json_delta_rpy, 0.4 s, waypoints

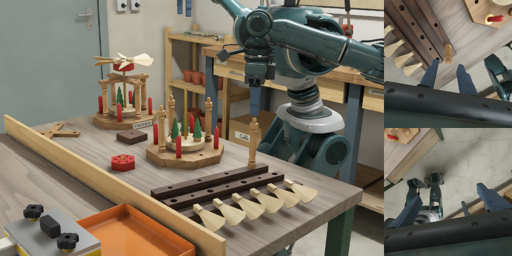R 304 -325 360, 0 0 -100, 0 -100 0, 110. L 326 415 184, 0 0 -100, -48 -88 0, 37. Base. Camera 787 1428 500, -27 -91 -32, -96 28 1

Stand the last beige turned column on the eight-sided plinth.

{"right": {"position": {"x": -0.3, "y": 0.0, "z": 0.2}}, "left": {"position": {"x": -0.3, "y": -0.7, "z": -54.6}, "rotation": {"roll": 0.1, "pitch": 0.1, "yaw": 0.0}}}
